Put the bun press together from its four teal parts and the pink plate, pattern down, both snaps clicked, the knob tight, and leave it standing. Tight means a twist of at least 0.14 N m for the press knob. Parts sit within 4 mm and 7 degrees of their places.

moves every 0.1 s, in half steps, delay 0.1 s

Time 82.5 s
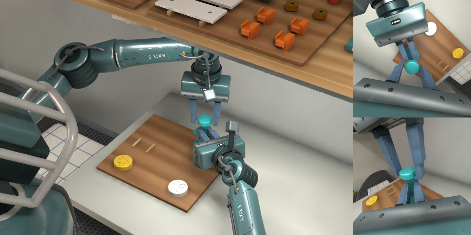C539 R512725513467517593594500533010e530719387 L513714509500600500400500507043e439674512

L498500501500380500500
L500500500500380500500e499486494
L500500500500380500500
L500498500500380500500
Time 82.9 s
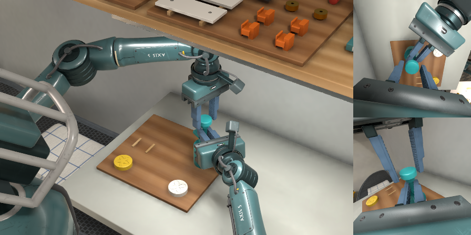C539 R512725513467517593594500533010e530719387 L513715509500600500424500435043e439672512

L500500500500380500500
L500500500500380500500
L500500500502378499500
L500500500502380499500
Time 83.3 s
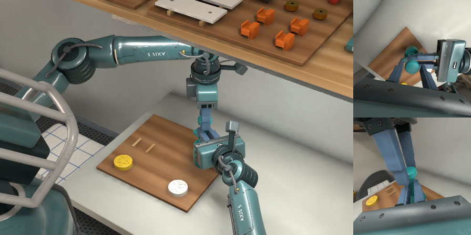C539 R512725513467517593594500533010e530719387 L513715509500600500503500400043e439670511

L500500500500380500500e498484490
L500498500500380500500
L500498500500380500500
L500500500500380500500
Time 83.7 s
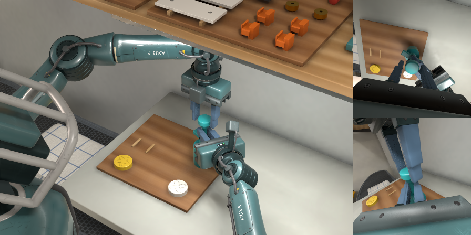C539 R512725513467517593594500533010e530719387 L513714509500600500586500450043e438667509

L501500502500380500500
L500500500500380500500
L500500500500378500500
L498500501502388499460e497482488
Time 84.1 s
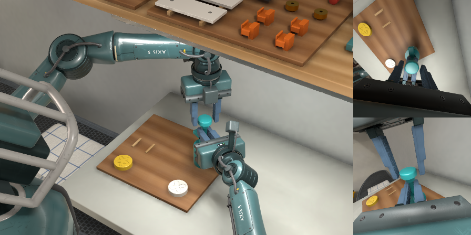C539 R512725513467517593594500533010e530719387 L513715510500600500597500525043e438665507

L500500500502434499460
L499500498500486500460
L500500500498546501465
L500500500498590501500
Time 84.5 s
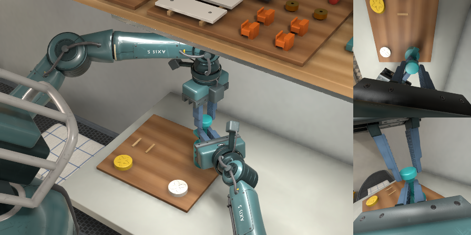C539 R512725513467517593594500533010e530719387 L513715509500600500575500566034e438663506

L500500500500612500500
L499500498500616500500
L499500498498618501500
L500500500498618501500
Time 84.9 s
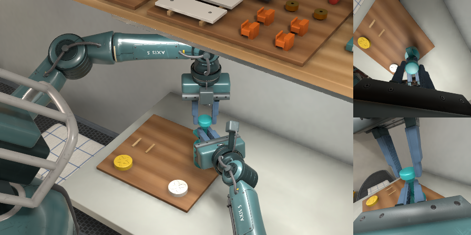C539 R512725513467517593594500533010e531718387 L513715510500600501600500500034e438665508

L500500500498620501500
L500500500500618500500e500506504
L499500498500618500500
L499500498498618501500
